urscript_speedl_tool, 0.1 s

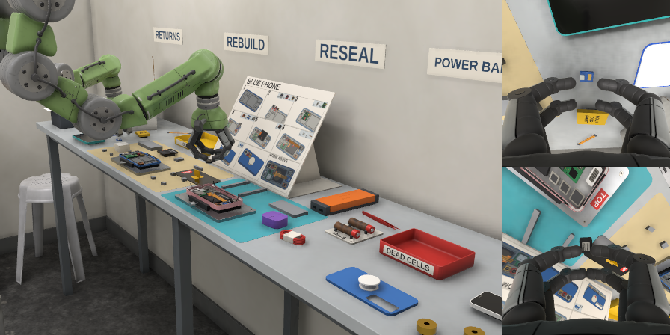R -106 401 1447, 4 99 14, -97 0 26, 11, tips 18 -13 131, 18 14 132, -18 6 128, -18 -7 128. L -477 464 2004, 13 99 7, -47 0 88, 28, tips 18 22 130, 18 -22 131, -18 -22 131, -18 22 131. Base. Camera 485, 0 28 96, 100 0 0

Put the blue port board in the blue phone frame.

speedl(in_tool([0.000, 0.000, 0.000, 0.00, 0.00, 0.00]), a=5) # right
rq_move(255) # right
set_thumb([0.000, 0.000, 0.000]) # right
set_index([0.000, 0.000, 0.000]) # right
set_middle([0.000, 0.000, 0.000]) # right
set_ring([0.000, 0.000, 0.000]) # right
speedl(in_tool([0.000, 0.001, 0.050, 0.00, 0.02, 0.02]), a=5) # left
rq_move(199) # left
set_thumb([0.000, 0.000, 0.000]) # left
set_index([0.000, 0.000, 0.000]) # left
set_middle([0.000, 0.000, 0.000]) # left
set_ring([0.000, 0.000, 0.000]) # left
set_base([0.000, 0.000, 0.00])
